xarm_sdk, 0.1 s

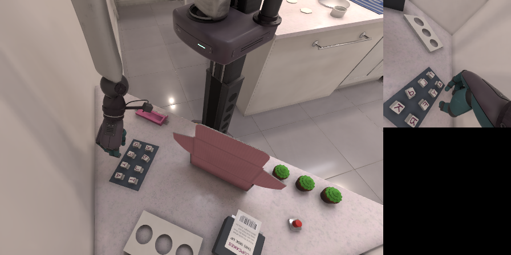R 520 85 119, 5 -16 -99, 73 68 -8, 16, tips 15 25 125, 15 68 126, 6 43 74, -10 40 66, -21 39 59. Base. Camera 513 475 693, -36 -44 -82, -78 63 1
arm.set_servo_cartesian([519.8, 84.6, 118.9, -175.6, 8.8, 133.9])
arm.set_gripper_position(141)
arm.move_thumb(15.3, 24.9, 124.8)
arm.move_index(15.4, 68.3, 125.6)
arm.move_middle(6.1, 43.5, 74.4)
arm.move_ring(-10.1, 40.3, 65.8)
arm.move_little(-21.4, 39.2, 59.4)
base.move(0.0, 0.0, 0.0)

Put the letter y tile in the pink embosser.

arm.set_servo_cartesian([542.8, 79.4, 101.3, -178.8, 2.7, 126.8])
arm.move_thumb(15.3, 25.0, 124.8)
arm.move_index(15.2, 68.7, 125.6)
arm.move_middle(6.0, 43.5, 73.9)
arm.move_little(-21.1, 39.2, 59.5)
